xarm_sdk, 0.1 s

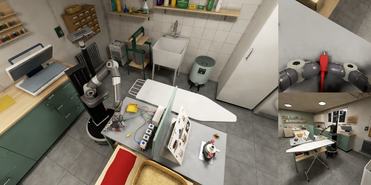R 555 -66 888, 34 -50 -80, -72 -68 12, 11, tips 0 -20 157, 30 124 157, 0 14 161, -30 124 157. Base. Camera 1153 -302 2134, -47 46 -75, 73 68 -4
arm.set_servo_cartesian([554.8, -66.3, 888.4, 171.7, -36.4, -41.9])
arm.set_gripper_position(61)
arm.move_thumb(0.0, -19.9, 157.3)
arm.move_index(30.3, 124.3, 157.2)
arm.move_middle(0.0, 14.4, 160.7)
arm.move_ring(-30.3, 124.3, 156.9)
base.move(0.0, 0.0, 0.0)

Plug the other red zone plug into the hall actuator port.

arm.set_servo_cartesian([553.4, -67.2, 885.6, 171.2, -36.3, -41.6])
arm.set_gripper_position(0)
arm.move_thumb(0.0, -18.7, 156.4)
arm.move_index(30.3, 119.3, 161.2)
arm.move_middle(0.0, 9.2, 157.9)
arm.move_ring(-30.3, 120.3, 159.9)
base.move(-0.1, 0.0, 0.0)
